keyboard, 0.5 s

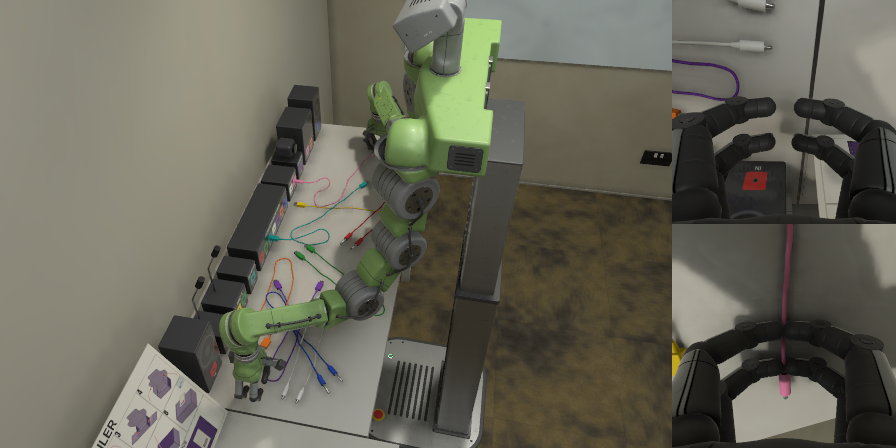R 109 1393 1836, 0 100 0, -77 0 63, 0, tips 19 -7 132, 18 7 132, -18 8 130, -18 -8 130. L -256 1324 786, 0 100 0, -23 0 -97, 14, tips 18 15 131, 18 -15 130, -18 -15 131, -18 15 131. Base. Camera 2249, -3 70 72, 100 4 0

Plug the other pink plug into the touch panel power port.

R> r16 thumb 0 -2 1 index 0 3 4 middle 0 3 3 ring 0 -3 3
